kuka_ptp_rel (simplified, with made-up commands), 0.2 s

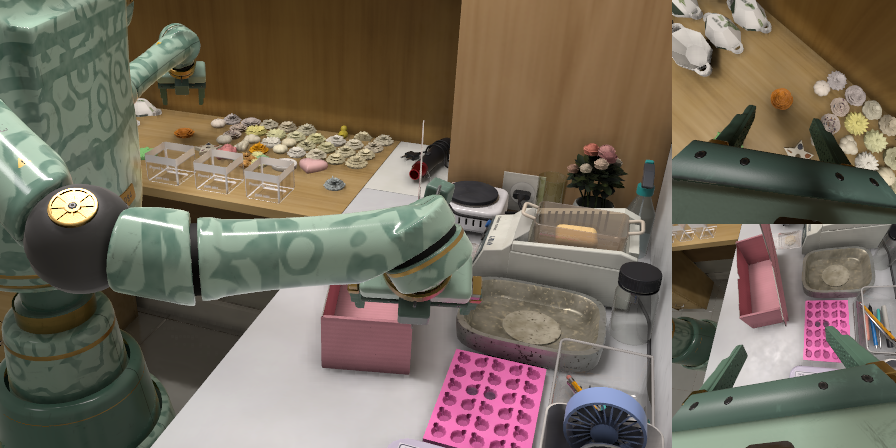R joints 68 35 -60 59 133 -94 -50, 577 -195 214, -3 67 -74, 100 3 -1, 110. L joints -20 18 79 93 33 -92 -116, -29 755 119, -23 55 -80, 95 32 -5, 76. Torso joints 371. Camera 585 -891 684, -12 87 -47, 99 14 0

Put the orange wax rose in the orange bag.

L: PTP_REL {A1 2.48, A2 4.02, A3 -1.22, A4 -10.90, A5 -6.49, A6 5.82, A7 5.35}
